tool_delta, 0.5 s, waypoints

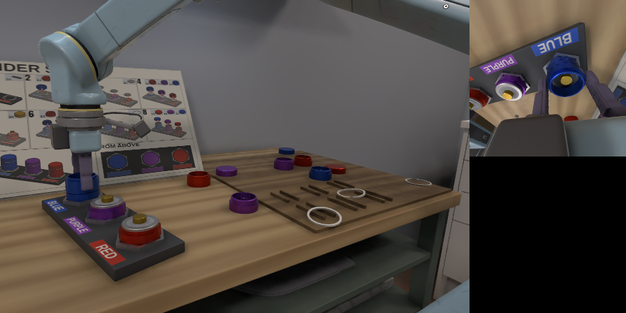R -240 152 479, -1 100 -1, -61 0 79, 51. Base. Camera 206, 1 21 98, 100 -2 0

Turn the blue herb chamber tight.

R521515502500499627491
